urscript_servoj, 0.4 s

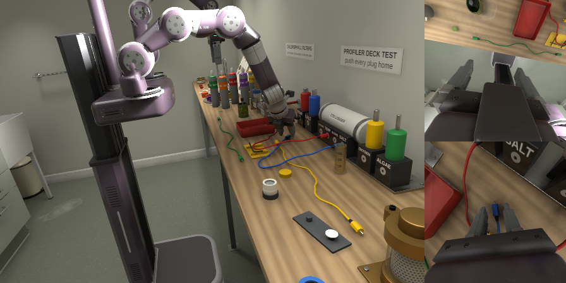R joints 0 59 24 77 96 24 41, 569 -96 884, 36 41 -84, 74 -67 -1, 36. L joints 2 3 10 120 0 48 -2, 362 201 1169, 0 0 -100, 0 -100 0, 94. Torso joints 821. Base. Camera 187 -1103 1293, 7 93 -36, 98 -13 -13
servoj([-0.0019, 1.0290, 0.4110, 1.3382, 1.6741, 0.4265, 0.7170]) # right
rq_move(156) # right
servoj([0.0395, 0.0501, 0.1721, 2.0867, -0.0008, 0.8321, -0.0391]) # left
rq_move(0) # left
set_torso([0.821])
set_base([0.000, 0.000, 0.0000])

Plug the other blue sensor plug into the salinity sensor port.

servoj([-0.0060, 1.0707, 0.4038, 1.3071, 1.6660, 0.4171, 0.7276]) # right
set_base([0.000, 0.000, 0.0004])
